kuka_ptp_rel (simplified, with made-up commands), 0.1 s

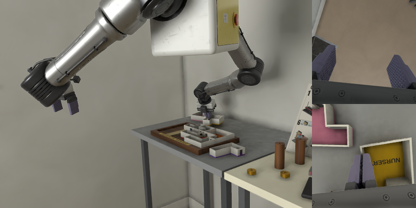R joints -29 38 25 83 -161 66 81, 190 -702 52, -4 -45 -89, -100 10 -1, 2. L joints 54 11 -61 77 56 -91 134, 561 1 232, 0 -16 -99, -98 18 -3, 94. Torso joints 686. Base. Camera -282 861 462, 45 -87 -20, -89 -44 -6

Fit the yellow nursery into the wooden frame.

R: PTP_REL {A1 -2.96, A2 1.28, A3 -0.24, A4 4.16, A5 1.08, A6 -0.41, A7 -0.82}
R: GRIP(0.0)
L: PTP_REL {A1 -0.01, A2 0.09, A3 0.01, A4 0.13, A5 0.03, A6 -0.08, A7 0.03}
